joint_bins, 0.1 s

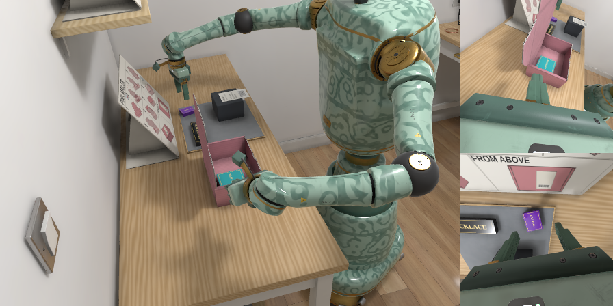R joints 88 43 -85 53 116 -99 26, 605 -408 100, 1 1 -100, 26 -97 -1, 73. L joints 57 62 -52 84 150 -77 -53, 533 285 170, 19 -83 -52, -97 -23 1, 0. Torso joints 310. Base. Camera 656 1005 819, -12 -79 -60, -97 22 -9

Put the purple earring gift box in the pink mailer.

128 127 128 127 128 128 127 169 128 128 128 128 128 128 128 0 128 128 128 128
